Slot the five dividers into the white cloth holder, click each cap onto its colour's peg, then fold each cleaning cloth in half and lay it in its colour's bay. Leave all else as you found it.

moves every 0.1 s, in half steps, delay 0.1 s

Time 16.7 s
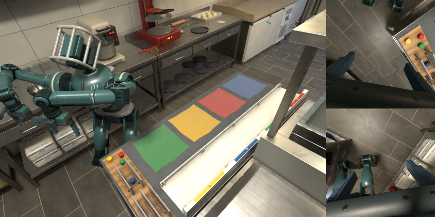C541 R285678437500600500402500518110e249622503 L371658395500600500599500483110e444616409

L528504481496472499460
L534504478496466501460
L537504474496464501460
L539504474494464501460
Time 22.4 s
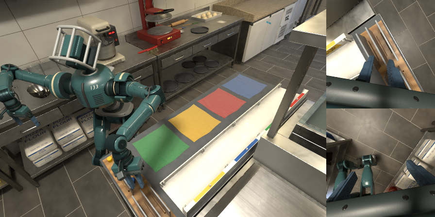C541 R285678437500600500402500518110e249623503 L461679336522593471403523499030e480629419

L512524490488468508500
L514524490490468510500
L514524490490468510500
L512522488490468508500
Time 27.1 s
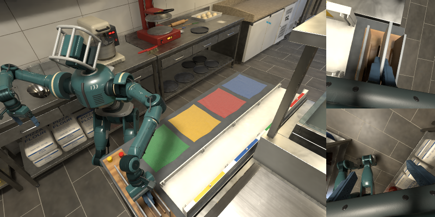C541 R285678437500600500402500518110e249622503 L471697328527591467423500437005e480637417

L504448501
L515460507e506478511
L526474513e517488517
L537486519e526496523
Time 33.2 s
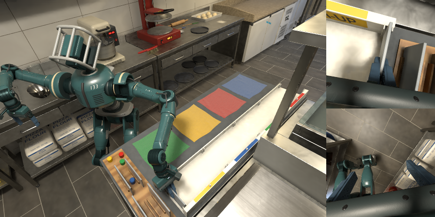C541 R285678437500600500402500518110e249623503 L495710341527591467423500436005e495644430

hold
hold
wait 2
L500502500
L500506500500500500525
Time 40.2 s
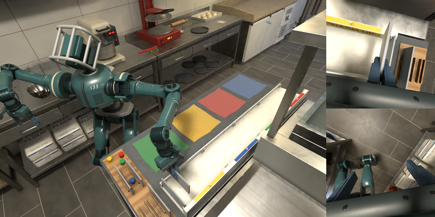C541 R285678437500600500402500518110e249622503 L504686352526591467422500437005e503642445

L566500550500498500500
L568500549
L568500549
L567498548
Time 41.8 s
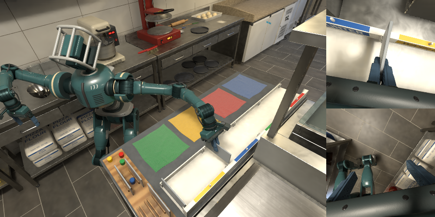C541 R285678437500600500402500518110e249622503 L551695387526591468423500436005e510661473

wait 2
L500500500
L498502500
L496506499498500498500
L496508501
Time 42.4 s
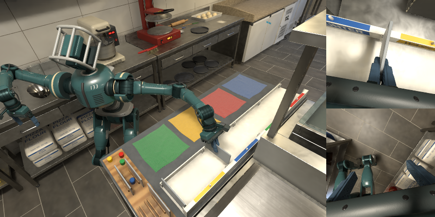C541 R285678437500600500402500518110e249622503 L551696387527591467423500437005e510661473

L498510502
L500510500
L500510500
L500512502
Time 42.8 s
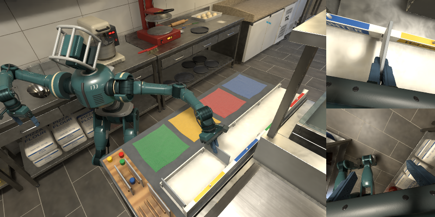C541 R285678437500600500402500518110e249622503 L551698387528590466423500436005e510662474

L500516502
L500518502504500503500
L500522502
L502526502
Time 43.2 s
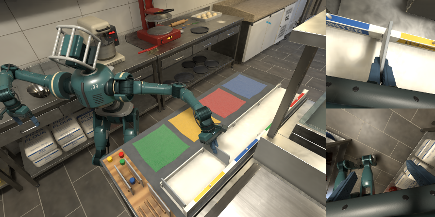C541 R285678437500600500402500518110e249622503 L550698387529589465423500436006e510662475

L502502498500500500500
hold
hold
hold
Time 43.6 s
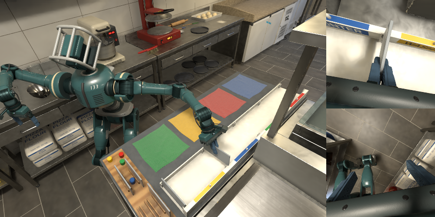C541 R285678437500600500402500518110e249622503 L551699387529589465423500436005e510662475

hold
hold
L500494502502500502500
L497490504504500503500
L497488504504500503500
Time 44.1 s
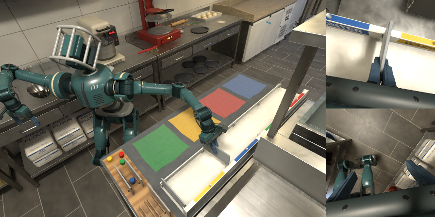C541 R285678437500600500402500518110e249622503 L550698387528590466423500436005e510662475

L499490504504500503500
hold
hold
hold
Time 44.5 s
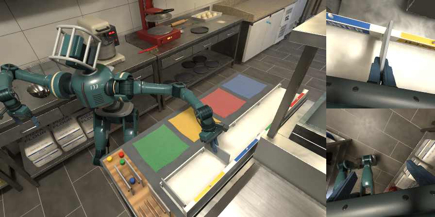C541 R285678437500600500402500518110e249622503 L550696387527591467423500436005e510661474

hold
L500502500
L500506500
L500510502
L500512502
L500510500
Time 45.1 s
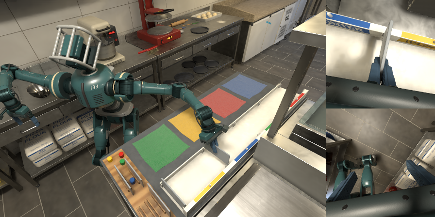C541 R285678437500600500402500518110e249622503 L550698388527591467423500436005e510661475

L500510500
L500510500
L500512500
L500512500
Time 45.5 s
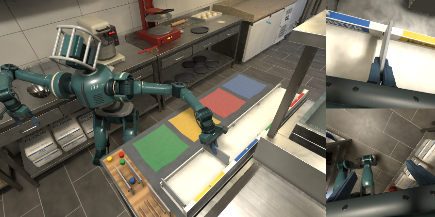C541 R285678437500600500402500518110e249622503 L550700387527591467423500436005e510662475

L500510500
L500510500
L500510500
L500510500
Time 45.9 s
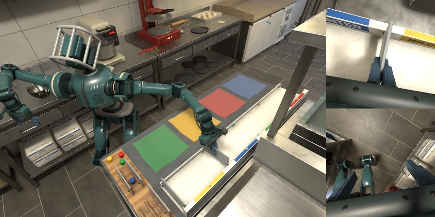C541 R285678437500600500402500518110e249622503 L550703387527591467423500436005e510662475

L500510500
L500512502
L500512502
L500512500
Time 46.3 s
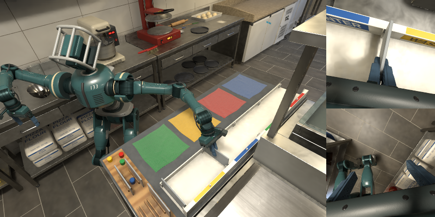C541 R285678437500600500402500518110e249622503 L550705388527591467423500436005e510662476

L500510500
L500510500
L498510500
L500510500e498510500
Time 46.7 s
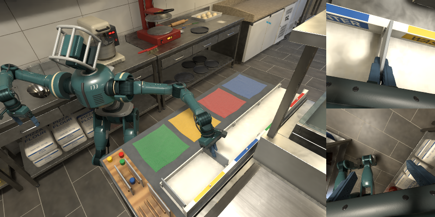C541 R285678437500600500402500518110e249622503 L550707388527591467423500436005e510662476

L500510500e498510500
L500510500
L500512500
L500512500
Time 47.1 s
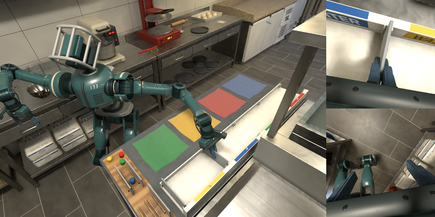C541 R285678437500600500402500518110e249622503 L550710388527591467423500436005e510663476

L500510500
L498508500
L500508500
hold
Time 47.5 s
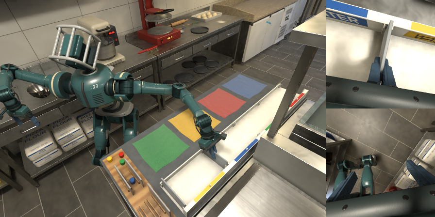C541 R285678437500600500402500518110e249622503 L550710387526591468423500436005e510663475

hold
L500504500
L500500500498500500525
hold
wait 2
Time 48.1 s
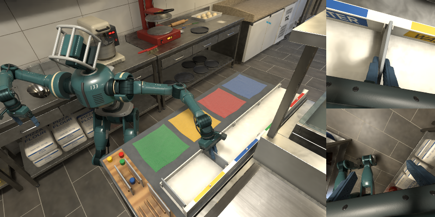C541 R285678437500600500402500518110e249622503 L550711387526591468423500436020e510663476

hold
hold
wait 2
L500484502
L500464502
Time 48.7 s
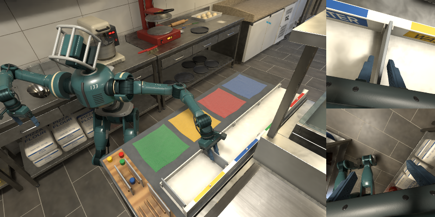C541 R285678437500600500402500518110e249622503 L550710388527591467423500436030e510663476

L498446502
L498436500
L492436497
L485444491
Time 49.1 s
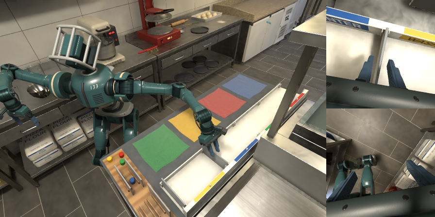C541 R285678437500600500402500518110e249622503 L550699388527591467423500436030e510661475

L469464478
L453484465
L444496460
L441500457
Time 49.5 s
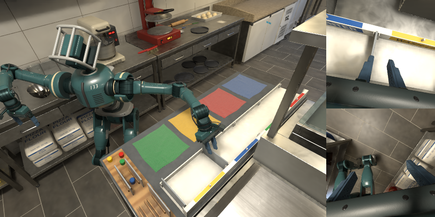C541 R285678437500600500402500518110e249622503 L542692382527591467423500436030e511658471

L441500457
L439500457
L441500457
L439500457
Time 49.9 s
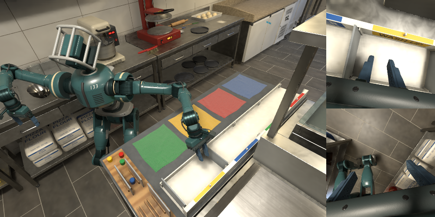C541 R285678437500600500402500518110e249622503 L530692373527591467423500436030e510653464

L441500457
L441500457
L441502457
L439500457
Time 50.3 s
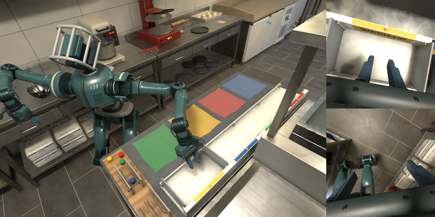C541 R285678437500600500402500518110e249622503 L518692364527591467423500436030e508649455

L439500457
L441500457e478472451
L440500459e476470451
L440498459
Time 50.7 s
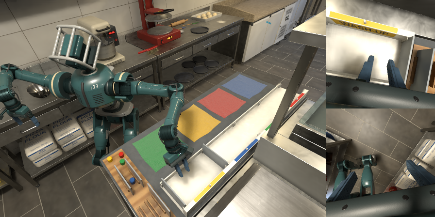C541 R285678437500600500402500518110e249622503 L506692355527591467423500436030e504643445

L439500457
L441502457
L439500457
L441500457
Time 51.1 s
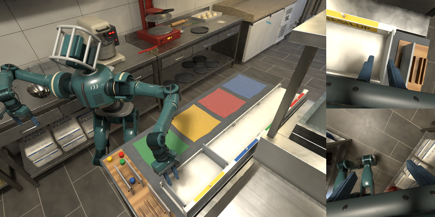C541 R285678437500600500402500518110e249622503 L493692346527591467423500436030e497639434

L441500457
L444504460
L457520470502502500500
L473540479
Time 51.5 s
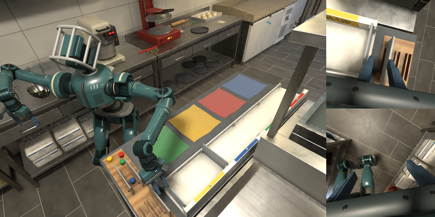C541 R285678437500600500402500518110e249622503 L481693337527591467423500436030e489638425

L490558490
L497566495e495516493
L500558498e495512493
L500544498
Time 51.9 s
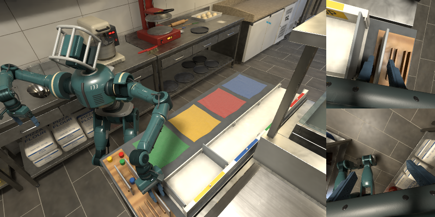C541 R285678437500600500402500518110e249622503 L479705335527591468422501437030e487641422

L500524500
L500508500
hold
L502500500500500502470
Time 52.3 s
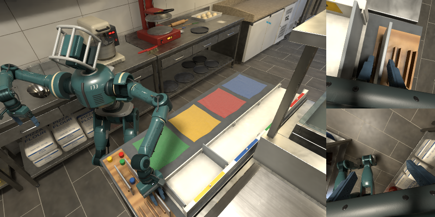C541 R285678437500600500402500518110e249622503 L479709335527591468422500437030e487642422

hold
L500500500
hold
hold
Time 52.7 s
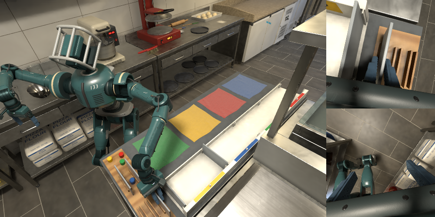C541 R285678437500600500402500518110e249622503 L479709335526591468422500437007e487642422

hold
hold
hold
L500480500
L500458500
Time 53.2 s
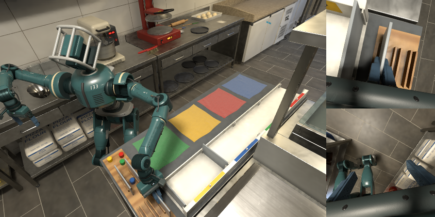C541 R285678437500600500402500518110e249622503 L479709335526591468422500437005e487642422

L500432500
L502418500
L504414503
L511422508
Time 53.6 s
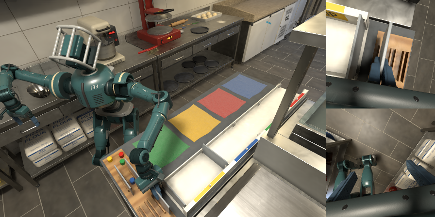C541 R285678437500600500402500518110e249622503 L479695335526591468422499437005e488637424

L531448522500500498500
L551474535
L565492548
L568496553
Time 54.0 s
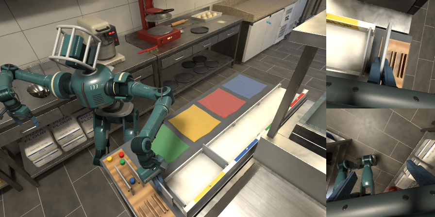C541 R285678437500600500402500518110e249622503 L487685340526591468422500437005e495637431

L570500553
L572500553500498500500
L572500553
L570500553
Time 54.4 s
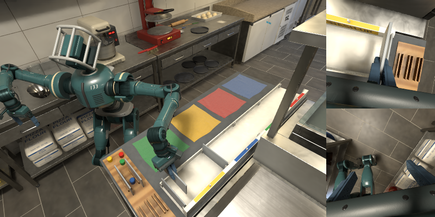C541 R285678437500600500402500518110e249622503 L501685352526591468423500436005e503642444

L568500553
L570498553
L570500553
L570500553
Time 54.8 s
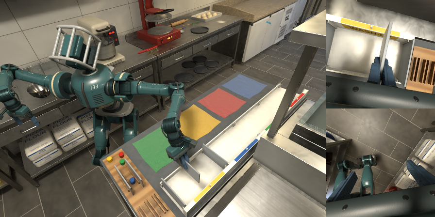C541 R285678437500600500402500518110e249622503 L515685363526591468423500436005e508648456

L570500553
L572500553
L571500555e505536541
L572498553
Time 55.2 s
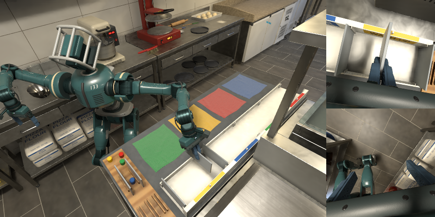C541 R285678437500600500402500518110e249622503 L530685374526591468423500436005e510655465

L570498553
L570500553
L570500553
L570500553
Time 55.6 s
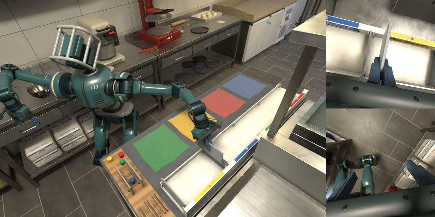C541 R285678437500600500402500518110e249622503 L544685386526591468423500437005e510660472

L570500553
L568500553e497518516
L557500545
L543500532
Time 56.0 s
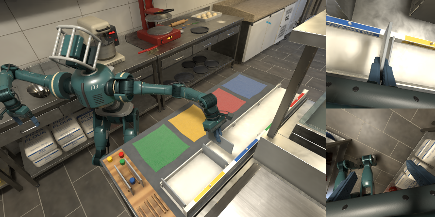C541 R285678437500600500402500518110e249622503 L558685397526591468423499437005e510664475

L523498516500498498500
L507498505
hold
L500500500
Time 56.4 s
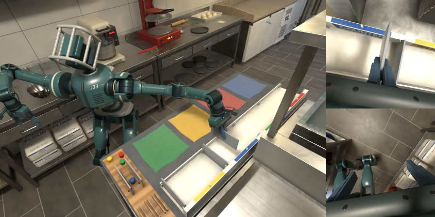C541 R285678437500600500402500518110e249622503 L562685400527591468423500436005e510664476

hold
B496504500
B488510500
B480517500
B472523500
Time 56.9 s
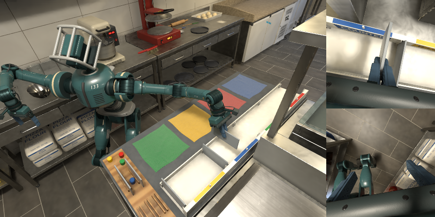C541 R288678439500600500402500518110e253622507 L565685402527591468423500436005e514664479

B466529500
B462532500
B459535500
B459535500
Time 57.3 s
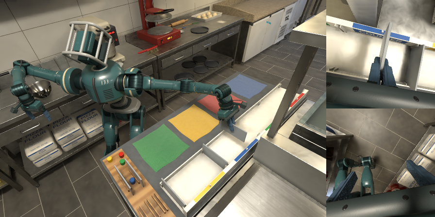C541 R303678451500600500402500518110e269622519 L580685415527591468423500436005e530664492

B460534500
B463531500
B467528500
B473523500
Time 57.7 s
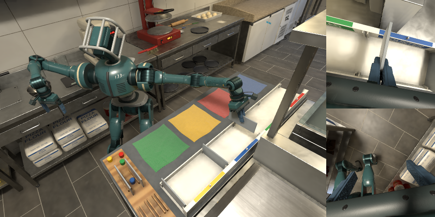C541 R319678465500600500402500518110e285622532 L597685428527591468423500436005e546664505

B481516500
B490509500
hold
hold
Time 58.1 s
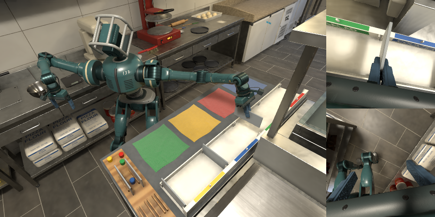C541 R327678471499600500402499518110e290622537 L604685434527591468423500436005e551664510

hold
hold
hold
hold
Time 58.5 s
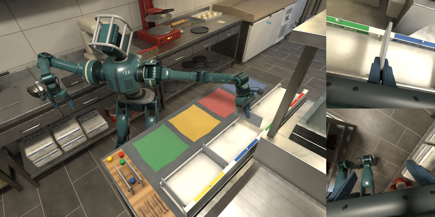C541 R326678470500600500402500518110e290622537 L604685434527591468423500436005e551664509

L504506501
L508512499
L510522500
L508526499
L506530501
